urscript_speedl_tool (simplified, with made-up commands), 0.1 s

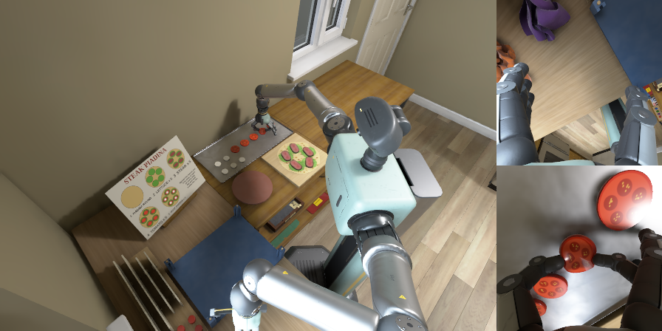R 101 1205 1298, 4 100 0, 99 -4 -10, 35, tips 0 -28 128, 23 83 143, 0 24 130, -23 83 142. L 2 921 175, 0 100 0, -3 0 100, 126, tips 0 76 145, 23 -74 147, 0 -74 147, -23 -74 147. Base. Camera 1216, 1 77 64, 100 -1 0

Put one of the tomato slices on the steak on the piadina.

right: speedl(in_tool([0.000, 0.000, 0.000, 0.00, 0.00, 0.00]), a=5)
right: rq_move(218)
right: set_thumb([0.000, 0.000, 0.000])
right: set_index([0.000, -0.009, 0.006])
right: set_middle([0.000, 0.000, 0.000])
right: set_ring([0.000, 0.000, 0.000])
left: speedl(in_tool([0.000, 0.000, 0.000, 0.00, 0.00, 0.00]), a=5)
left: rq_move(0)
left: set_thumb([0.000, 0.000, 0.000])
left: set_index([0.000, 0.000, 0.000])
left: set_middle([0.000, 0.000, 0.000])
left: set_ring([0.000, 0.000, 0.000])
set_base([0.000, 0.000, 0.00])
